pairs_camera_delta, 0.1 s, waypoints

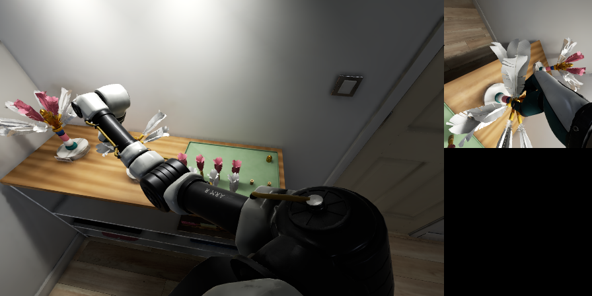R -372 -14 703, 19 44 88, -96 28 7, 0, tips 15 35 124, 16 55 125, 7 45 63, -10 42 56, -22 42 51. Base. Head -46 46. Camera 1551, 0 -69 -72

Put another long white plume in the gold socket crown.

position x=-26 y=+27 z=+19 rotation rx=+4.2 ry=-0.5 rz=-2.7 grip=-1 thumb thumb_x=+2 thumb_y=+11 thumb_z=-3 index index_x=+2 index_y=-11 index_z=-4 middle middle_x=+0 middle_y=+0 middle_z=+1 ring ring_x=+0 ring_y=-1 ring_z=+1 little little_x=+0 little_y=+0 little_z=+0 | base forward=+0 left=+0 turn_left=+0.0 | head pan=+0.1 tilt=+0.0
